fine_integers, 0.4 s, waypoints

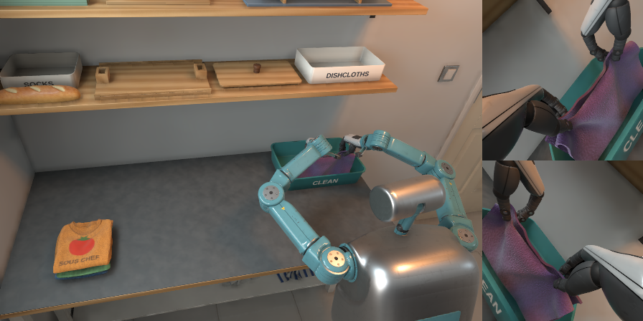R 693 -76 961, 21 0 -98, 95 23 20, 2, tips 17 45 124, 21 62 126, 4 61 124. L 694 99 961, 21 0 -98, -95 25 -20, 3, tips 16 -41 125, 22 -59 126, 4 -59 126. Base. Camera -411 740 1950, 73 -22 -64, -23 -97 7
69301,-7644,96119,18402,23258,1919,229,1710,4453,12392,2077,6239,12621,378,6125,12445,69386,9885,96099,-18258,23484,-1951,291,1573,-4126,12478,2170,-5932,12613,431,-5903,12594,0,0,0

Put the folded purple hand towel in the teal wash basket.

78811,-7749,87976,17931,22671,2621,8,1792,6316,11564,2006,4536,12015,400,5735,12288,78977,9713,87927,-17784,22853,-2695,0,1757,-6364,11528,2031,-4402,12040,443,-5085,12270,-3,19,1
